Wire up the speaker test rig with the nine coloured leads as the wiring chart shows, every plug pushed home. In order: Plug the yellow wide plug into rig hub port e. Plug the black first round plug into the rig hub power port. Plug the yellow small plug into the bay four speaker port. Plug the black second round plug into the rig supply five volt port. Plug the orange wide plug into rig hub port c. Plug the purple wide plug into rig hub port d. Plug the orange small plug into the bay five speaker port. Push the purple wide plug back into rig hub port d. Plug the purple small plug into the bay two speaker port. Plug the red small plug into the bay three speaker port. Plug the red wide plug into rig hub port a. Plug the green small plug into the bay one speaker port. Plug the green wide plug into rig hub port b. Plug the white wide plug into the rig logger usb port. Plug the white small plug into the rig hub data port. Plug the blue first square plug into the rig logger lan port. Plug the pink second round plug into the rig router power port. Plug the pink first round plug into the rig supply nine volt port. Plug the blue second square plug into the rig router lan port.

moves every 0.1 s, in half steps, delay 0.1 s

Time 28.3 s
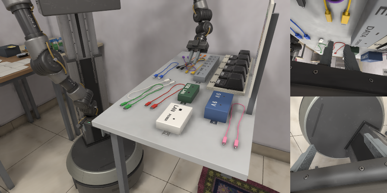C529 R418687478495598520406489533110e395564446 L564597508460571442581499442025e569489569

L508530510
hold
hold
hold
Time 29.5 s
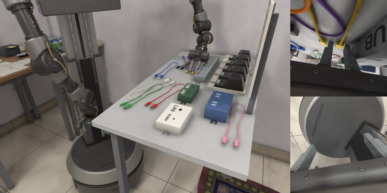C529 R418687478495598520406489533110e395564446 L566609509460571442582500443025e569497562

L498502500500500500476
L500502500
hold
hold
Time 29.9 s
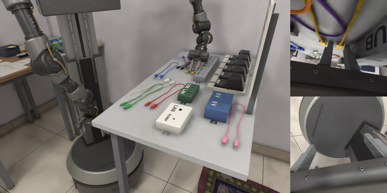C529 R418687478495598520406489533110e395565446 L566609509460571442583500444016e569497562

hold
hold
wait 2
L504480500502506490500
L506458502505514478500
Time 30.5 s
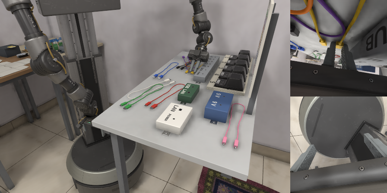C529 R418687478495598520406489533110e395565446 L566609509460571442583500444015e569497562

L510444506507524464500
L512448508510532454500
L516456509512534450500
L518464509514536448500
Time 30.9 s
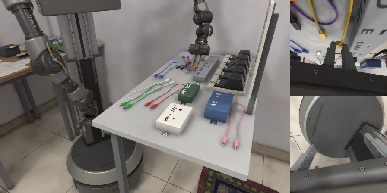C529 R418687478495598520406489533110e395565446 L568599510471583452570483430015e568484572

L520472509514534450500
L522474509512534450500
L524476507512534448500
L524478507512536448500
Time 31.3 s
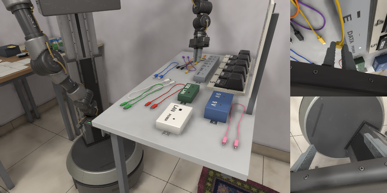C529 R418687478495598520406489533110e395565446 L572594512489592463547472416015e566481576

L524482505512534448500
L524484505512534448500
L524486503512534448500
L524488505512534448500
